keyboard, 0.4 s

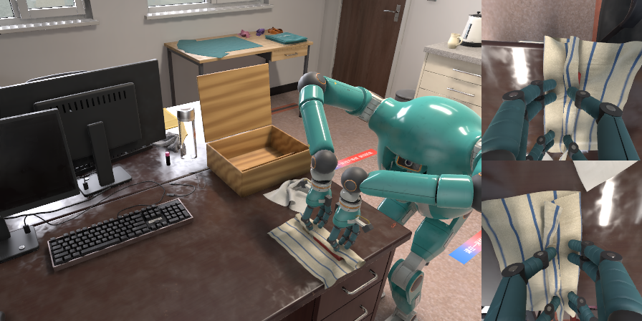R 244 778 916, -2 100 0, 82 2 57, 17, tips 0 -17 145, 12 18 146, -12 16 146. L 308 778 822, -2 100 0, -83 -2 -56, 15, tips 0 17 145, 12 -16 146, -12 -15 146. Base. Camera 810, 0 51 86, 100 -1 0

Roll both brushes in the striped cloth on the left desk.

R> a3 f1 s2 i1 l2 z18 thumb 0 -6 0 index 0 5 1 middle 0 6 0 L> a4 f1 s2 i1 l2 z23 thumb 0 7 0 index 0 -7 -1 middle 0 -7 -1
